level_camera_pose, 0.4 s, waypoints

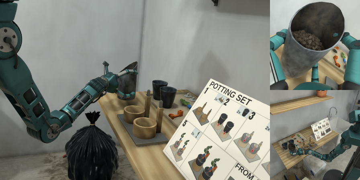R 3 363 1185, 80 8 59, 59 0 -80, 109, tips 0 -73 151, 50 29 152, -50 29 152. Base. Camera 1367, 2 32 95, 100 -7 0
R501591546580508559559500420109t500500500i500500500m500500500 B500500500

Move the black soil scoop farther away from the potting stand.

R488589551593508537537501407094t500514502i498499500m504498500
